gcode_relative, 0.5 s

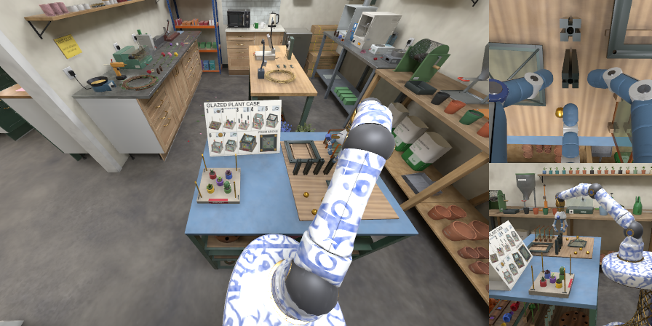R 558 -287 1039, -1 6 -100, 88 -48 -4, 42, tips 0 -29 146, 25 14 146, -25 14 146. Base. Head 0 49. Camera 18 151 1605, 66 0 -75, 0 -100 0

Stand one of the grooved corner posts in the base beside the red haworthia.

G91 G1 X1.2 Y-0.9 Z-50.8 A0.0 B0.0 C0.0 S41.6
M100 (thumb) 0.0 0.2 1.0
M100 (index) 1.6 0.1 1.1
M100 (middle) -1.4 0.2 1.1
